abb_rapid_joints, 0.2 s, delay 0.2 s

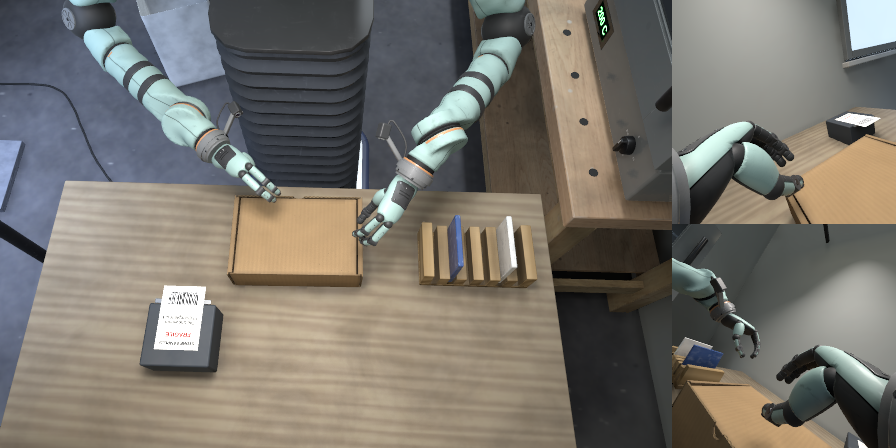R joints 11 33 -46 103 -9 0 61, 406 -19 142, 33 71 -62, 66 30 69, 36, tips 13 16 105, 18 61 105, 4 69 105. L joints 14 37 -25 105 53 -41 43, 483 145 159, 19 -58 -79, -95 9 -29, 21, tips 13 -22 104, 18 -54 105, 3 -57 105. Torso joints 365. Camera 822 108 977, -39 -1 -92, -4 100 1
T_ROB_R: MoveAbsJ [11.5,32.8,-45.8,102.9,-9.1,-0.4,60.6], vmax, fine, tool0;
T_ROB_R: g_MoveTo 36.1;
T_ROB_R: Set_thumb [12.6,16.3,104.6];
T_ROB_R: Set_index [17.7,61.3,105.4];
T_ROB_R: Set_middle [3.7,68.7,105.2];
T_ROB_L: MoveAbsJ [13.5,36.7,-24.9,104.8,53.4,-40.6,42.8], vmax, fine, tool0;
T_ROB_L: g_MoveTo 21.0;
T_ROB_L: Set_thumb [12.6,-21.6,104.5];
T_ROB_L: Set_index [18.0,-53.9,105.4];
T_ROB_L: Set_middle [3.3,-56.6,104.9];
Set_torso [364.8];

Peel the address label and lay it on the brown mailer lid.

T_ROB_R: MoveAbsJ [-1.3,25.1,-28.1,101.6,-16.9,7.4,50.0], vmax, fine, tool0;
T_ROB_R: g_MoveTo 29.3;
T_ROB_R: Set_thumb [12.6,20.2,104.4];
T_ROB_R: Set_index [17.7,59.3,104.9];
T_ROB_R: Set_middle [3.7,61.0,105.3];
T_ROB_L: MoveAbsJ [15.2,31.0,-22.9,106.8,45.5,-57.6,57.2], vmax, fine, tool0;
T_ROB_L: g_MoveTo 8.2;
T_ROB_L: Set_thumb [12.6,-28.2,104.5];
T_ROB_L: Set_index [18.0,-45.0,105.5];
T_ROB_L: Set_middle [3.3,-50.2,104.9];
